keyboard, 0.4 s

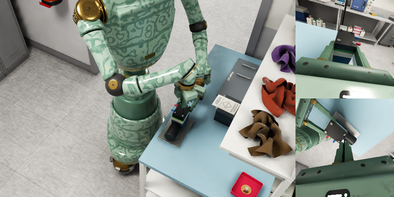R 164 1090 864, 1 100 1, 41 0 -91, 3. L 185 1196 935, -47 19 -86, -88 1 48, 56. Base. Camera 1296, 1 77 63, 100 -1 0

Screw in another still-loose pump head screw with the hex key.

R> f16 e4 x3 L> x11
